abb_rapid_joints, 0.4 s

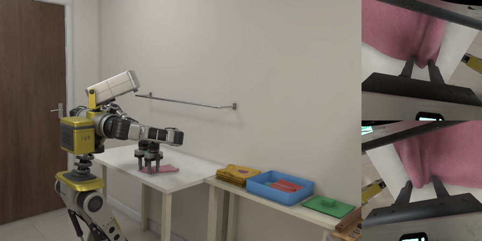R joints 78 19 -98 94 77 -79 -12, 413 -30 21, 0 0 -100, 100 -1 0, 51. L joints 94 22 -119 99 89 -62 -14, 414 73 19, 0 0 -100, -100 1 0, 36. Torso joints 399. Base. Camera -818 -1499 649, 69 70 -16, 72 -70 4
T_ROB_R: MoveAbsJ [77.9,18.9,-98.3,93.9,77.4,-78.9,-12.4], vmax, fine, tool0;
T_ROB_R: g_MoveTo 51.2;
T_ROB_L: MoveAbsJ [93.9,21.6,-119.1,98.6,89.4,-61.9,-14.4], vmax, fine, tool0;
T_ROB_L: g_MoveTo 35.6;
Set_torso [399.0];
Set_base [0.0,0.0,0.0];

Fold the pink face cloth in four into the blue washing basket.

T_ROB_R: MoveAbsJ [77.7,18.8,-98.4,93.6,77.3,-78.8,-12.6], vmax, fine, tool0;
T_ROB_R: g_MoveTo 62.1;
T_ROB_L: MoveAbsJ [93.6,21.3,-119.1,97.9,89.7,-62.2,-14.9], vmax, fine, tool0;
T_ROB_L: g_MoveTo 44.5;
